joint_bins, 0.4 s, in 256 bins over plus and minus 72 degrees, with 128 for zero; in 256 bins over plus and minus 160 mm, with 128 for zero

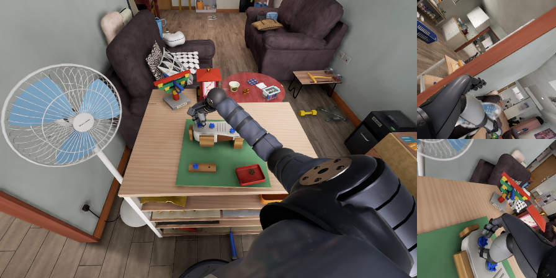R joints 26 34 -10 85 32 -71 7, 614 -376 898, -1 -1 -100, 100 -2 -1, 28, tips 14 25 124, 24 68 126, 6 68 126, -10 40 66, -22 39 60. L joints 18 28 51 119 82 -78 68, 458 419 1293, 52 -84 13, -85 -52 3, 96, tips 15 12 123, 21 -106 124, 4 -106 125, -13 -107 122, -28 -104 102. Torso joints 758. Base. Head -37 49. Camera 112 -47 1467, 53 -40 -75, -60 -80 0

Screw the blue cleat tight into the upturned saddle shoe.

148 134 118 92 186 118 31 75 128 128 128 128 128 128 128 128 128 128 128 128 128 128 128 128 128 128 128 128 128 128 255 128 128 128 128 128 128 128 128 128 128 128 128 128 128 128 128 128 128 128 128 128
